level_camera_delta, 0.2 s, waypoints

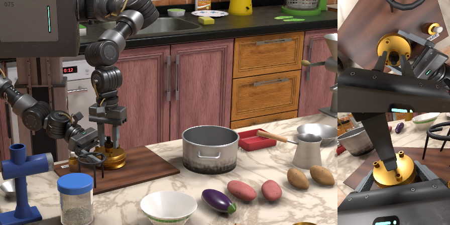R -187 720 1639, 82 33 -46, -49 0 -87, 105. L -184 676 1638, 0 100 0, -93 0 36, 37. Camera 759, 0 33 94, 100 -1 0

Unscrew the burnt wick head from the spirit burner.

R500500500500500500490 L500499500500561500500
